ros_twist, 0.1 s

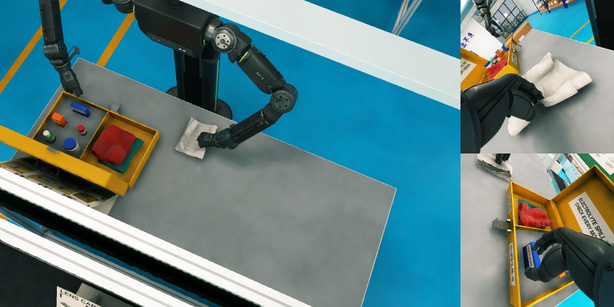R 356 -341 157, -6 -6 -100, 64 76 -9, 35, tips 13 15 104, 20 63 105, 5 62 105, -8 34 56, -18 32 50. L 301 235 22, 0 -7 -100, -5 100 -7, 0, tips 14 -35 102, 20 -48 105, 6 -47 104, -9 -36 47, -18 -35 43. Base. Camera 1027 550 1894, -36 -10 -93, -40 91 6

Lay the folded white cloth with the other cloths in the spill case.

right_twist: {linear: {x: 0.000, y: 0.000, z: 0.000}, angular: {x: 0.00, y: 0.00, z: 0.00}}
right_gripper: {position: 0.034}
right_thumb: {thumb_x: 0.000, thumb_y: 0.000, thumb_z: 0.000}
right_index: {index_x: 0.000, index_y: 0.000, index_z: 0.000}
right_middle: {middle_x: 0.000, middle_y: 0.000, middle_z: 0.000}
right_ring: {ring_x: 0.000, ring_y: 0.000, ring_z: 0.000}
right_little: {little_x: 0.000, little_y: 0.000, little_z: 0.000}
left_twist: {linear: {x: 0.011, y: 0.004, z: 0.149}, angular: {x: 0.02, y: -0.01, z: -0.10}}
left_gripper: {position: 0.000}
left_thumb: {thumb_x: 0.000, thumb_y: 0.000, thumb_z: 0.000}
left_index: {index_x: 0.000, index_y: 0.000, index_z: 0.000}
left_middle: {middle_x: 0.000, middle_y: 0.000, middle_z: 0.000}
left_ring: {ring_x: 0.000, ring_y: 0.000, ring_z: 0.000}
left_little: {little_x: 0.000, little_y: 0.000, little_z: 0.000}
cmd_vel: {linear: {x: 0.000, y: 0.000}, angular: {z: 0.00}}
